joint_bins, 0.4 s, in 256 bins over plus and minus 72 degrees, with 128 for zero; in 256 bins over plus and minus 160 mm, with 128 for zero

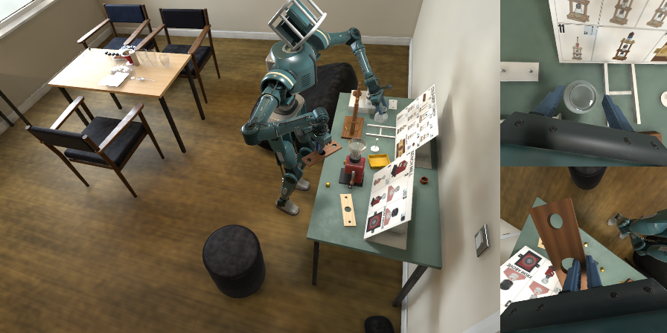R joints 80 87 -73 127 93 -96 -21, 330 -363 1091, 1 -1 -100, -88 48 -1, 11. L joints 61 63 -101 99 34 -38 -113, 480 338 832, 50 -1 -87, -1 -100 0, 72. Torso joints 492. Base. Camera 684 -1340 2224, -41 51 -76, 86 50 -13

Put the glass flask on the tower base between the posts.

128 128 128 128 128 128 128 1 127 127 128 126 127 129 129 167 128 128 128 128
